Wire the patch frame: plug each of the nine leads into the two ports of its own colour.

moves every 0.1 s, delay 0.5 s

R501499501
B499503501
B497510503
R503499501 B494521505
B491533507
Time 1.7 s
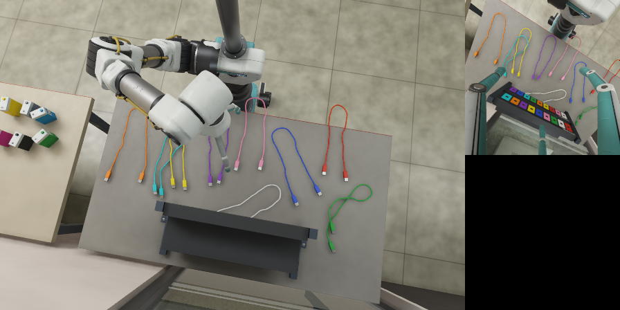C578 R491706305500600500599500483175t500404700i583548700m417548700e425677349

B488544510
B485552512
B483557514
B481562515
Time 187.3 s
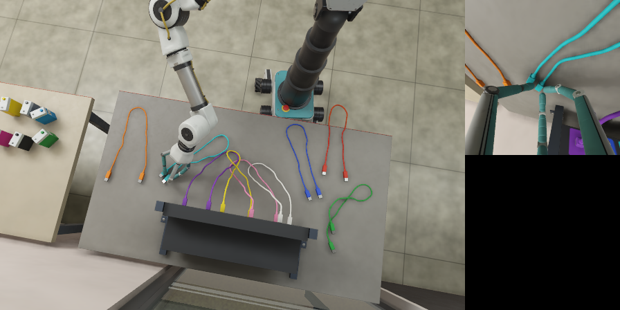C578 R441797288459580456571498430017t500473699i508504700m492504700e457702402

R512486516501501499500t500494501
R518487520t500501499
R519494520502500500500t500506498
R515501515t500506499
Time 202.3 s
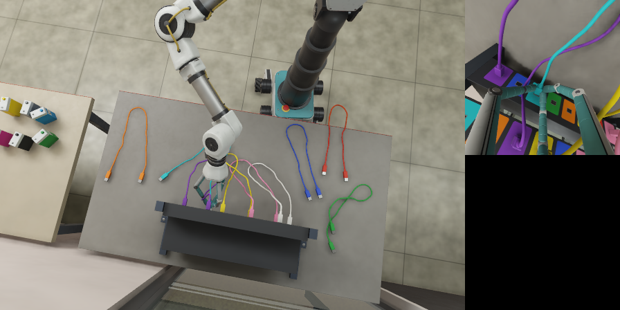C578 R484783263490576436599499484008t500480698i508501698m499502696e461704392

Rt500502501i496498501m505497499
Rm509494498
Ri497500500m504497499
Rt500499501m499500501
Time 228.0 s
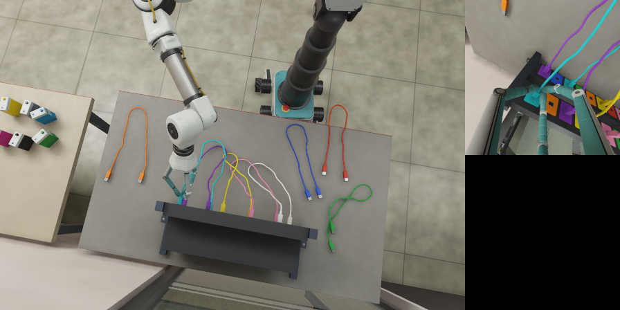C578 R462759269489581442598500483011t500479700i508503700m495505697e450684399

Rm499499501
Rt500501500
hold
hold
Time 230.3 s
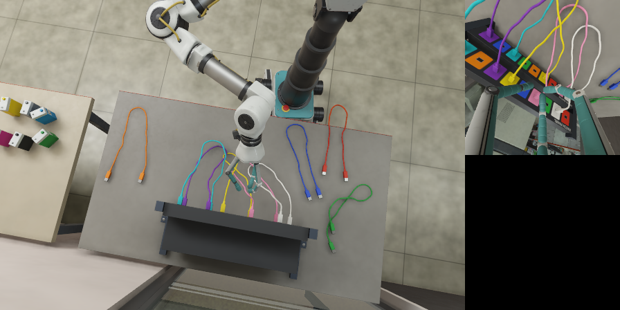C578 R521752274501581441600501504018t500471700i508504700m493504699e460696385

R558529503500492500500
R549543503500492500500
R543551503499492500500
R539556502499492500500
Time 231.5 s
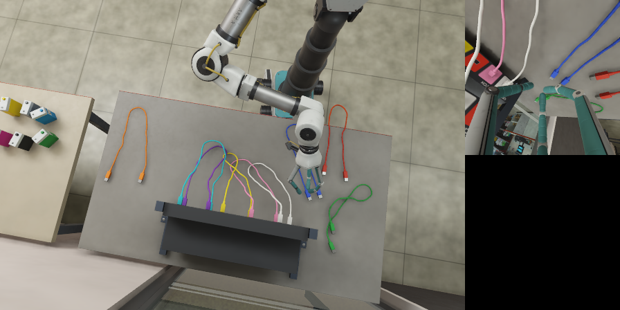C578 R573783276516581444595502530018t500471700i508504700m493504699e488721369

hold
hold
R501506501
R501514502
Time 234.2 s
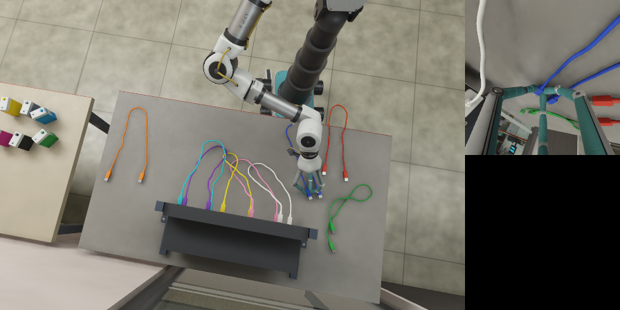C578 R577800276518581444594503534007t500481699i505504698m496503697e494727371

R498453509500504500500
R498440507500507500500
R494436510500509500500
R483444522500511500500
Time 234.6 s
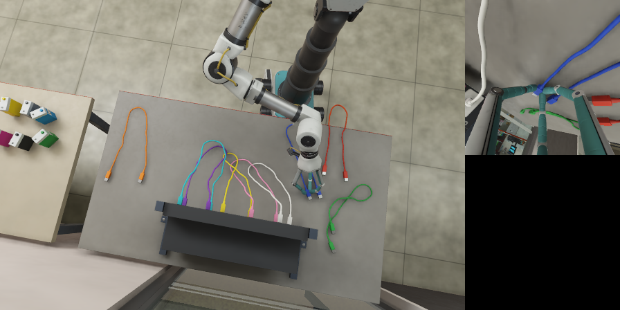C578 R577799278517581444594503534007t500481699i505503698m495502697e492727372

R471454533500511500500
R459464540501512500500
R453469539500512500500
R447471526500512500500
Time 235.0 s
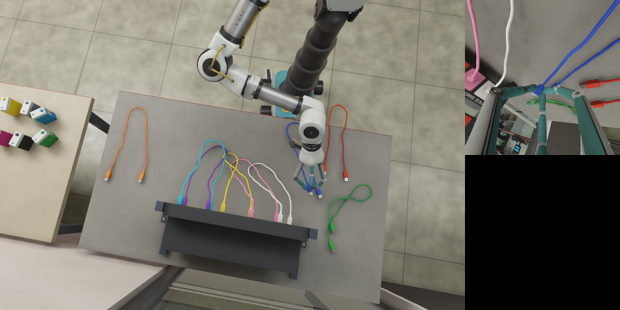C578 R575783280514581443596503528007t500481699i505503698m495502697e489723371

R443473510500511501500e462471522
R441474491500511501500
R442477476501510500500
R444479467501510500500
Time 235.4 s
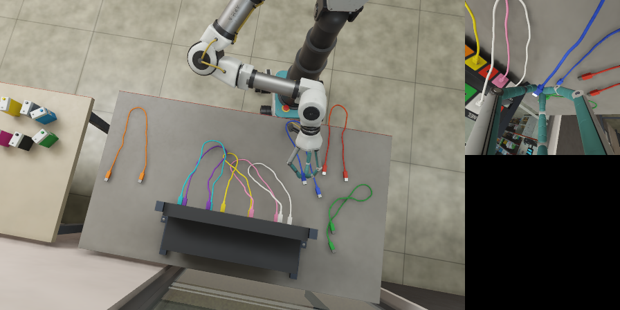C578 R563769291507581442599502515007t500481699i505503698m495502697e479719377

R444479463501509500500
R445480462500509500500
R445481462500509500500
R447490464500509501500
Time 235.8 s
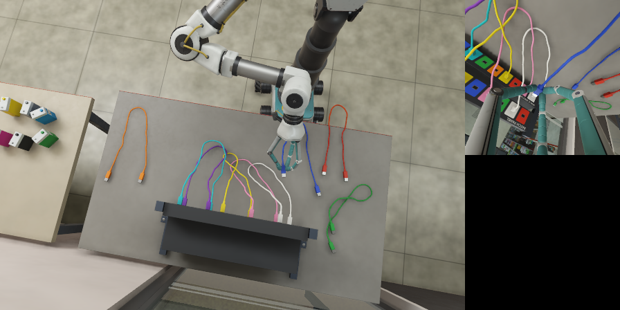C578 R544761291500581441600502503007t500481699i505503698m495502697e469710383

R451500465499508500500
R462508469500506501500
R475510472499504500500
R488507482
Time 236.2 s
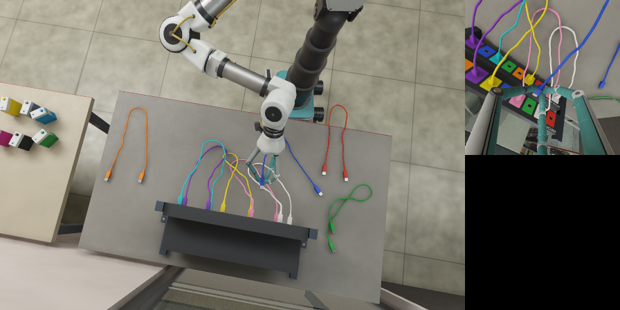C578 R525755279494581442600502493007t500481699i505503698m495502697e464703383

hold
R500500498
hold
hold
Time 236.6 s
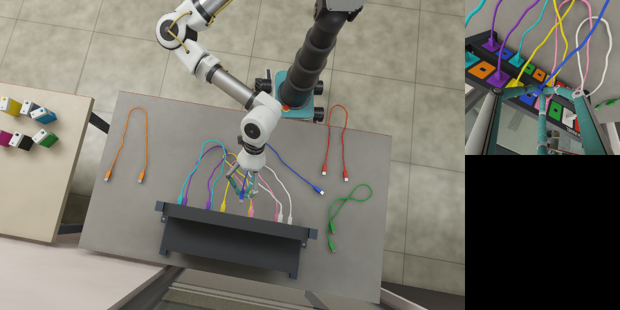C578 R511757268490581443599502485007t500481699i505503698m495502697e464701382

R502499495502500501500
R502499490503500502500
R502499487503500502500
R501498488502500502500
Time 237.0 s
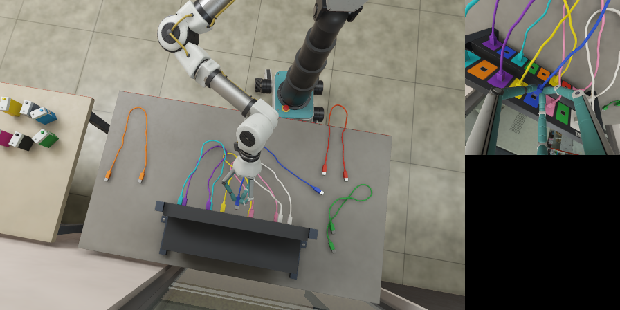C578 R509758265489581443599502484007t500481699i505503698m495502697e464701381

R500498491
R500498493
R499498492
R500498491
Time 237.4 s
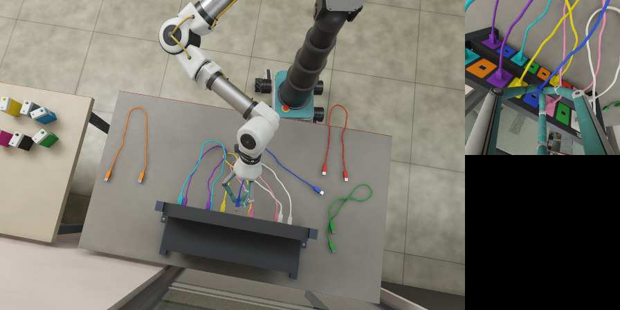C578 R509758263488582445599504485007t500481699i505503698m495502697e466702378

R500498492500500500500
hold
hold
R500498498
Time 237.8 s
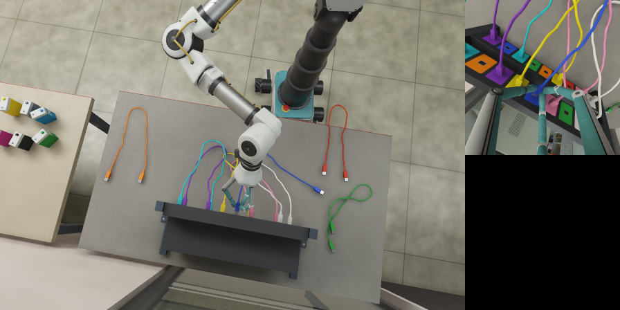C578 R509758260488583446599505485007t500481699i505503698m496502697e468702376

hold
hold
Rt500489500i507504500m493504500
Rt500490499i508505499m492505499
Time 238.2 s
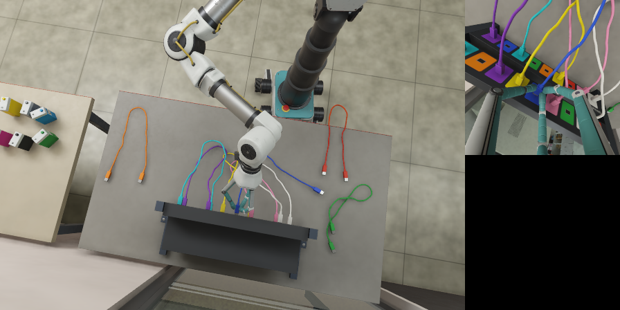C578 R509758259488583446599505484007t500480699i505502698m496502697e469702374

Rt500491499i508506500
Rt500492500i503503501m496503501
Rt500497501i498499502m501500503
Rt500500501i496498501m502499503
hold
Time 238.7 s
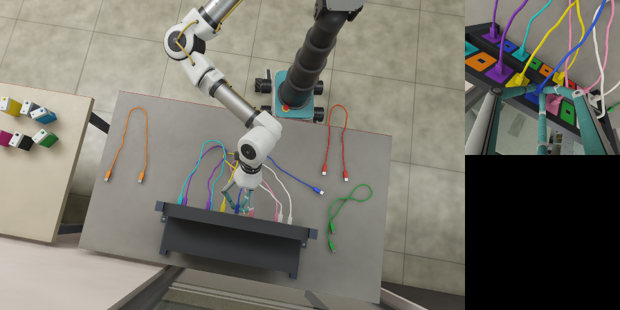C578 R509758258488583446599505484013t500476699i508503698m495503696e469702374

Ri498499500
Rt500501500
hold
hold
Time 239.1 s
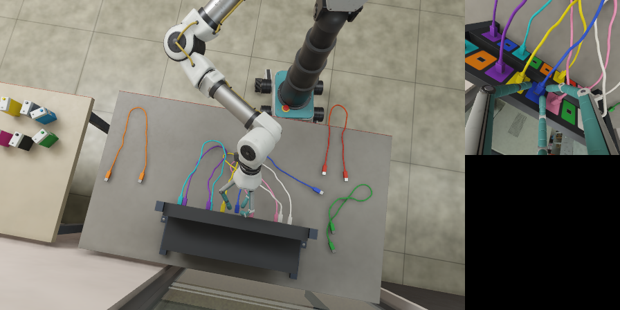C578 R509758258488583446599505485028t500467699i512507699m489507698e469702374

R501500506499500500500
R501502511498501501500
R501503516497501501500
R502503517497501501500
R502501512
hold
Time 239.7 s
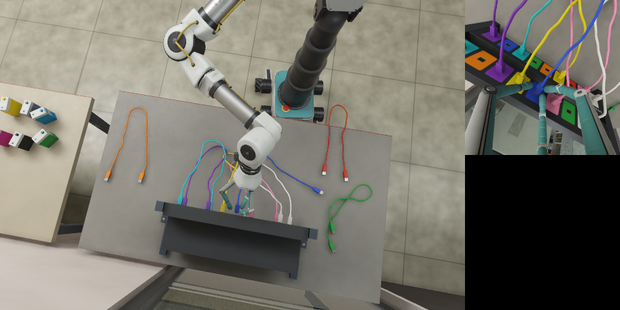C578 R509758258488583445599504485023t500469699i509505699m490506699e469702374

R501499503
hold
hold
hold
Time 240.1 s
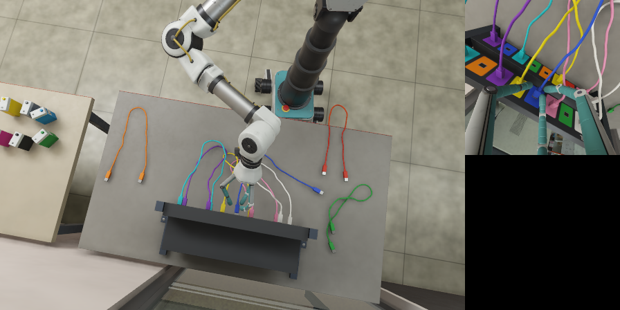C578 R509759262486581443599505483023t500469699i509505699m490506699e467703378

Rt500508502i491495497m510494497
hold
Rt500510500m515491494
Rt500513499m514492494
Rt500513498m508496496
Rt500513498m505497498
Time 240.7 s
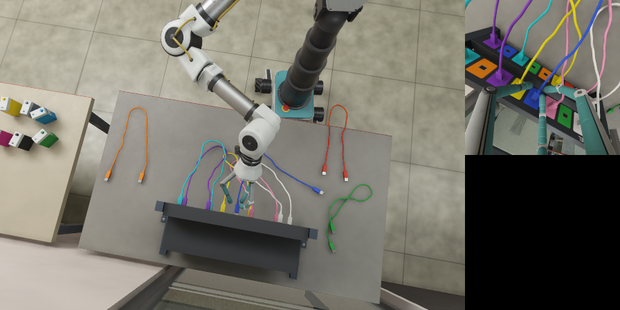C578 R509759263486581443598505483022t500469699i509505699m490506699e466703379

Rt500514497
Rm508493496
Rm511488494
Rm512484493
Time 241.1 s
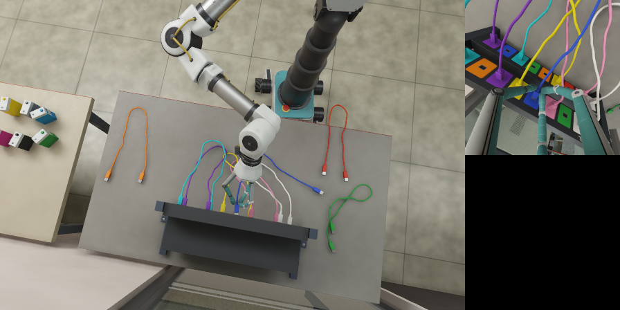C578 R509759263486581443598505483006t500482701i505500697m496503698e466703379

Rm511483493
Rm510481492
Rm509480492
hold
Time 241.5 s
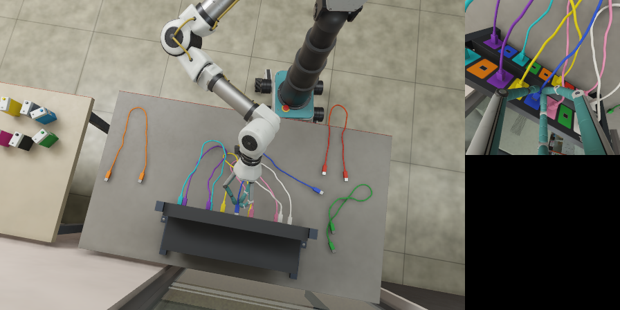C578 R508759263486581443598505483004t500486701i504502698m496505699e466703379

R501498500
R502498497
R502497494
R501497490
R499497486
R498496481m506494496
R498496480m508491495
R499496480m510488494
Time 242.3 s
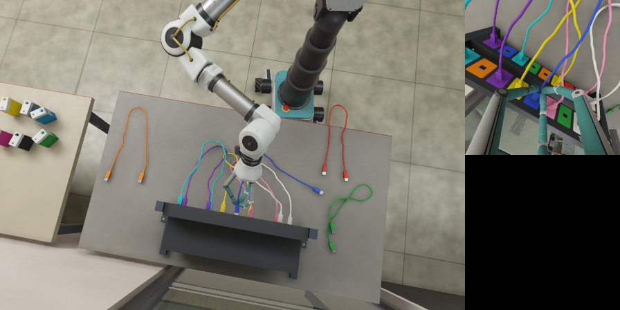C578 R509759263486581443598505483004t500485701i505501698m496504698e467703378

R501497484m511483492
R502497490m509481492
R503498494m509480492
R503498497
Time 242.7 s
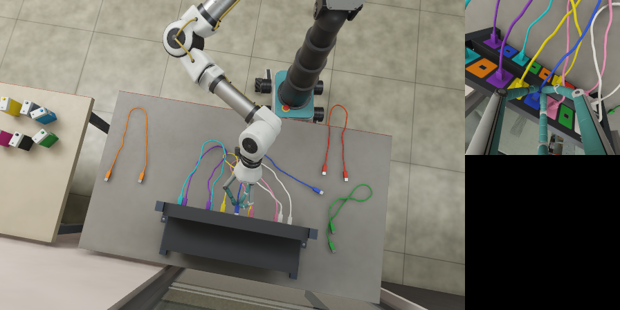C578 R508759262486582445598505482005t500486701i506501698m498505697e468703376

R503498498
hold
R502498497m504494498
Rm507492497
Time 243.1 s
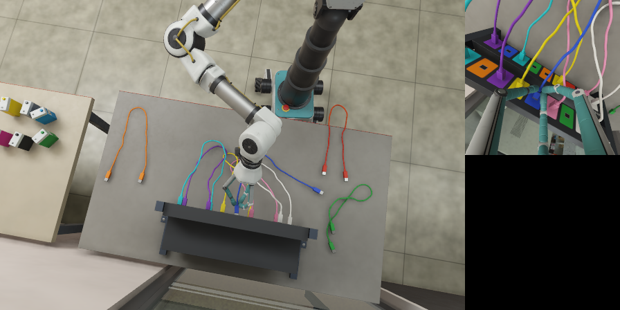C578 R508759262485582444598505482005t500485701i506501698m498504697e468703376

Rm508490496
Rm507491497
Rm509487495
R504498497m511484493
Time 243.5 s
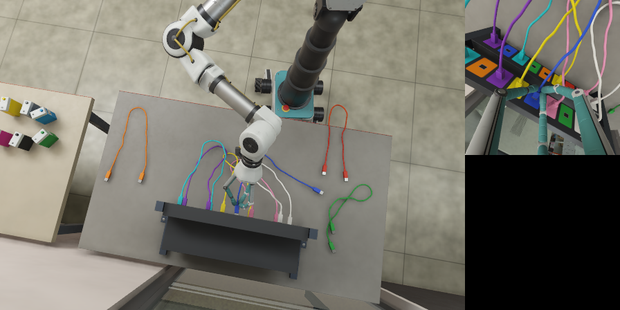C578 R508759262486582444598505483005t500484701i506500698m497504697e468703377

R505497498m511482492e497496500
R505497495m509486493
R503496491m508488494
R501496484m508489494
R500496479m505494497
R500496478m503495498
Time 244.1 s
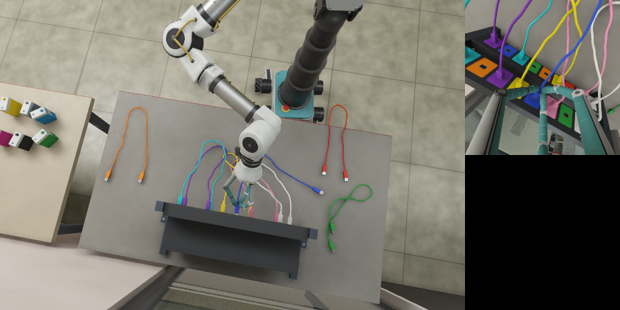C578 R509759262486581444598505483005t500485701i506501698m497504698e468703377

R501500499500500500500m504494498
hold
Rm505493498
Rm504493498
